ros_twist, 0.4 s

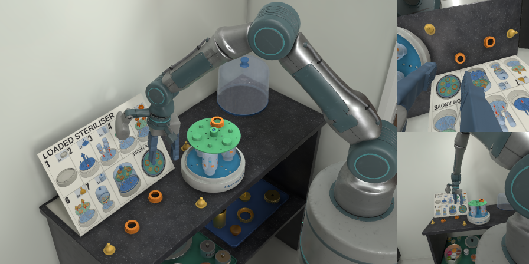R 606 207 981, 9 13 -99, 57 81 16, 54. Base. Camera -221 1066 2101, 46 -60 -65, -80 -60 -1

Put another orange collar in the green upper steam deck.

twist: {linear: {x: 0.016, y: 0.073, z: -0.202}, angular: {x: 0.00, y: 0.00, z: 0.00}}
gripper: {position: 0.054}
cmd_vel: {linear: {x: 0.000, y: 0.000}, angular: {z: 0.000}}
